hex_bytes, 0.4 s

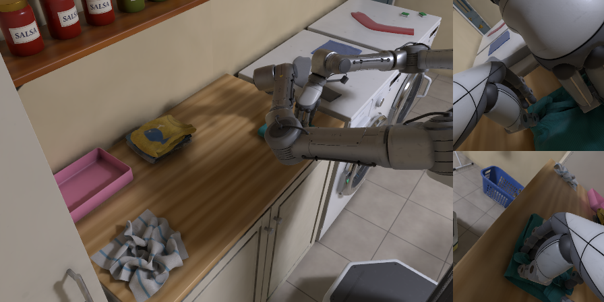R 296 879 1137, 4 100 4, -63 5 -78, 19, tips 16 33 135, 25 68 135, 7 68 135, -11 69 132. L 219 878 1213, 4 100 5, -63 6 -77, 17, tips 16 -34 134, 25 -67 135, 7 -67 135, -11 -68 131. Base. Camera 915, 0 67 75, 100 0 0

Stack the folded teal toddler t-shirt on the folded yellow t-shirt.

8047AE7E89C37F5805BEC7F97D48017FC82380080082E8008008278008067B78029B77F47E9C017F682E7FE8007D38008007D48008007DB800800800800
